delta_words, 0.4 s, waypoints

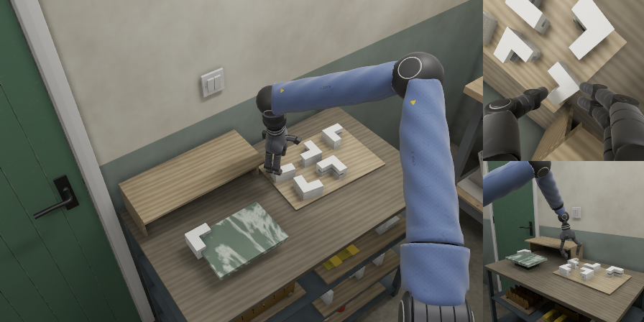R 86 1197 1199, 9 98 18, -38 20 -90, 56, tips 0 -40 176, 15 38 178, -15 38 178. Base. Camera 1305, -3 71 71, 100 4 0

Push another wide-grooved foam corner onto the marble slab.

R right 1 down 44 away 4 tipaway 1 cw 1 open 1t500500500i500500500m500500500 B500500500
